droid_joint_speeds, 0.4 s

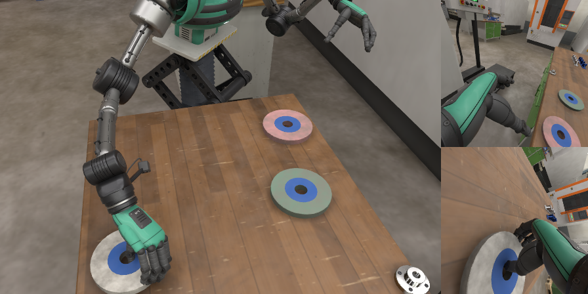R joints -1 51 41 65 62 -55 -62, 376 -762 16, 6 -39 -92, 100 8 3, 50, tips 15 13 124, 20 79 125, 4 77 126, -12 72 122, -27 74 109. L joints 27 21 -15 125 42 -73 52, 501 39 212, 7 -75 -66, -100 -1 -9, 96, tips 15 12 123, 21 -106 124, 4 -106 125, -13 -107 122, -28 -104 102. Torso joints 237. Camera 698 -986 678, -39 63 -67, 85 53 0

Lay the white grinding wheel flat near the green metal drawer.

[-0.05, 0.02, 0.06, 0.09, -0.01, -0.06, 0.06, 0.64, 0.000, 0.000, 0.000, 0.000, 0.000, 0.000, 0.000, 0.000, 0.000, 0.000, -0.009, -0.005, 0.000, 0.000, 0.000, -0.01, 0.01, 0.01, 0.01, 0.01, 0.00, 0.00, 0.00, 0.000, 0.000, 0.000, 0.000, 0.000, 0.000, 0.000, 0.000, 0.000, 0.000, 0.000, 0.000, 0.000, 0.000, 0.000, 0.000]
